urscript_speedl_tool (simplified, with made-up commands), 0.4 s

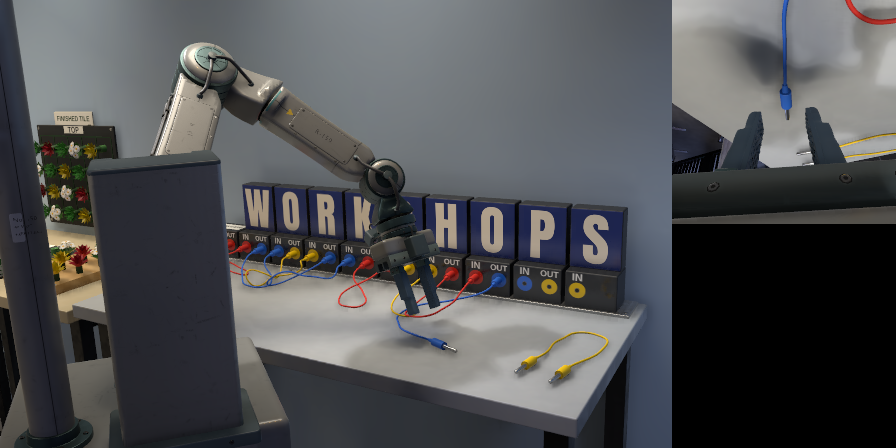R 127 422 1155, 26 90 -36, 81 0 59, 38. Base. Camera 1371, -1 23 97, 100 5 0

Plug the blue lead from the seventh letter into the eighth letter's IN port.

speedl(in_tool([-0.002, 0.007, 0.124, 0.04, -0.04, 0.05]), a=5)
rq_move(168)
set_base([0.000, 0.000, 0.000])
